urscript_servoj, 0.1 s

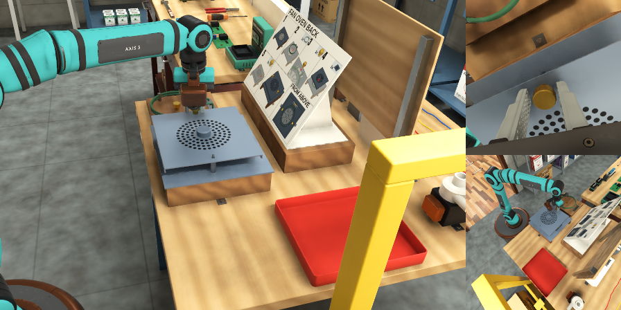R joints 4 8 88 0 84 126, 743 -46 985, 0 0 -100, 77 -64 0, 34. Camera 26 -944 1649, 57 58 -59, 73 -68 3
servoj([0.0687, 0.1439, 1.5281, 0.0022, 1.4651, 2.1991])
rq_move(177)

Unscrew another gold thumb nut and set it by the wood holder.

servoj([0.0671, 0.1445, 1.5275, -0.0004, 1.4665, 2.3040])
